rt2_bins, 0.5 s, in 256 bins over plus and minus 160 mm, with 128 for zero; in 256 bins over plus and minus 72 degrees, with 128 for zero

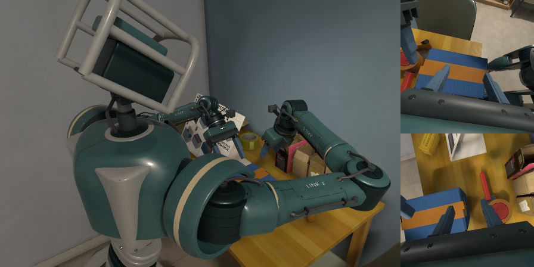R 518 -47 242, 11 42 -90, 97 -25 1, 55. L 379 10 257, -18 -66 -73, -97 26 0, 70. Base. Camera -204 -466 756, 60 65 -46, 70 -71 -7

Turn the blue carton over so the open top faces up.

0 128 128 128 128 128 128 128 128 128 128 128 128 128 92 99 135 110
